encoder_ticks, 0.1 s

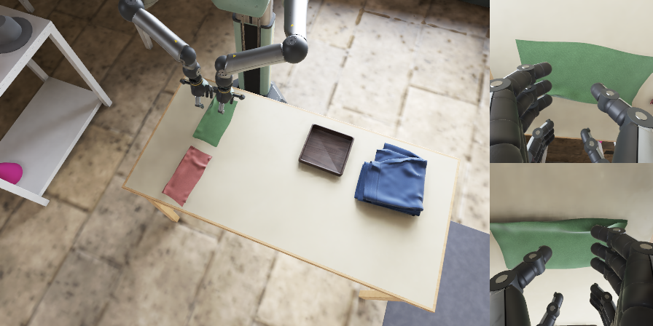R joints 96 21 -112 102 -65 2 -10, 491 -54 104, -1 8 -100, -100 0 1, 48, tips 0 -33 145, 23 32 147, 0 32 147, -23 32 147. L joints 94 21 -110 101 -66 1 -10, 490 52 105, -1 -9 -100, 100 0 -1, 48, tips 0 33 145, 23 -32 146, 0 -32 146, -23 -32 147. Torso joints 818. Base. Camera 1244 466 1443, -35 -15 -93, -33 94 -3
3136,2289,774,3203,1311,2075,1934,48,0,-33,145,23,32,147,0,32,147,-23,32,147,3120,2289,799,3202,1294,2062,1931,48,0,33,145,23,-32,146,0,-32,146,-23,-32,147,818,0,0,2048

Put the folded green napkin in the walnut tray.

3137,2291,774,3206,1312,2074,1935,48,0,-34,145,23,31,146,0,32,147,-23,31,147,3120,2288,799,3204,1293,2061,1934,48,0,34,145,23,-31,146,0,-31,146,-23,-31,147,818,8,17,2030
